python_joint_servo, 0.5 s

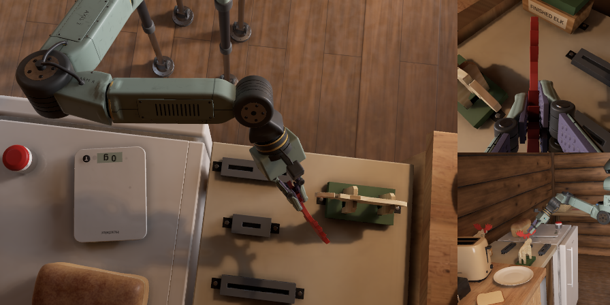R joints 12 109 -79 115 -108 68 64, 618 452 164, 47 54 -70, 75 -66 0, 8. Torso joints 618. Base. Camera 722 345 1084, -16 -5 -99, -28 96 -1
arm.servo_j([0.207, 1.900, -1.373, 2.005, -1.893, 1.188, 1.120])
arm.gripper.move(0.008)
torso.move(0.618)
base.move(0.000, 0.000, 0.000)

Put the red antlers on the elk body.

arm.servo_j([-0.143, 1.945, -1.384, 1.831, -1.964, 1.615, 1.518])
arm.gripper.move(0.000)
torso.move(0.619)
